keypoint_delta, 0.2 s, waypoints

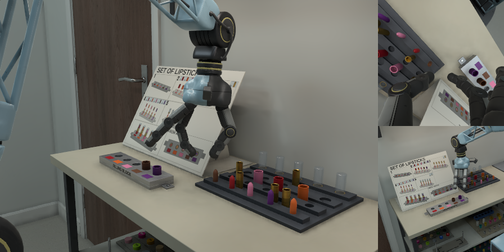R 34 236 851, -7 99 -8, -99 -6 11, 30, tips 0 -28 176, 30 123 158, 0 26 178, -30 123 158. Camera 327, 0 21 98, 100 0 0

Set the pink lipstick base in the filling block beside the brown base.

R566504484498500510506501504t500499501i500502499m500500500r500501499
